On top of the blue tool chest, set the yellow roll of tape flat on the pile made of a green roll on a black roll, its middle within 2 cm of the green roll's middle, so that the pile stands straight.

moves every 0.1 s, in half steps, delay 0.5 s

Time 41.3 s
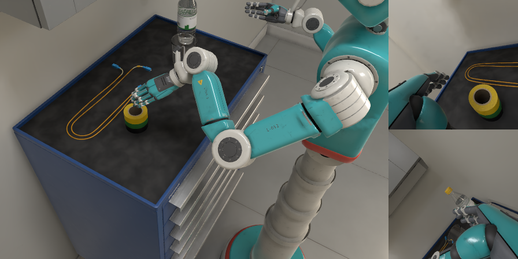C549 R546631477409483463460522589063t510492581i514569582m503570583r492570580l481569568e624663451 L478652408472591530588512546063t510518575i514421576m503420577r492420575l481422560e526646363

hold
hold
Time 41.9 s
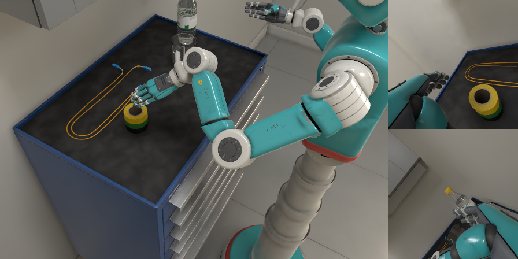C549 R546631477409483463460522589063t510492581i514569582m503570583r492570580l481569568e624663451 L478652408472591530588512546063t510518575i514421576m503420577r492420575l481422560e526646363

done
